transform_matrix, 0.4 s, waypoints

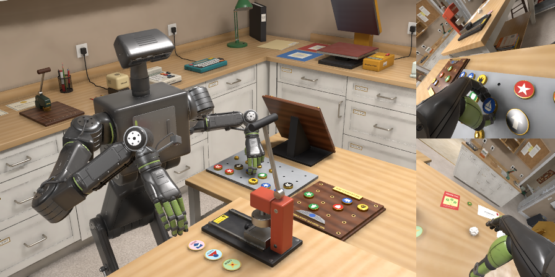R 504 -205 1115, 0 0 -100, 100 0 0, 96, tips 15 -12 123, 21 106 124, 4 106 125, -13 107 122, -28 104 102. L 11 497 828, 0 0 -100, -86 51 0, 32, tips 15 -20 125, 24 -69 126, 6 -67 125, -10 -41 58, -21 -41 53. Base. Camera 1467 -764 1822, -75 53 -40, 59 80 -4
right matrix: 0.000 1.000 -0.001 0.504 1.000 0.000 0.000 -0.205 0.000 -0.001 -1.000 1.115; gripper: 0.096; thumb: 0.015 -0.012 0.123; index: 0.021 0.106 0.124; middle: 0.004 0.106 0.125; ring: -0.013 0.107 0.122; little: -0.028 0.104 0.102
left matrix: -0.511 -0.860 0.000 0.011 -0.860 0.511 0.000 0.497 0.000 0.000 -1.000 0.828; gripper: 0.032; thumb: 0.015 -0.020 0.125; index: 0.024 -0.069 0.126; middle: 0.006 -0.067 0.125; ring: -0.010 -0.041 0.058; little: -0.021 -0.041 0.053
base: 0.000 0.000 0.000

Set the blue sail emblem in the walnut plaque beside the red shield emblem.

right matrix: 0.000 1.000 -0.001 0.504 1.000 0.000 0.000 -0.204 0.000 -0.001 -1.000 1.115
left matrix: -0.511 -0.859 0.001 0.011 -0.859 0.511 -0.001 0.497 0.000 -0.001 -1.000 0.842; gripper: 0.017; thumb: 0.016 -0.035 0.122; index: 0.023 -0.060 0.124; middle: 0.006 -0.061 0.123; ring: -0.011 -0.042 0.056; little: -0.021 -0.042 0.051
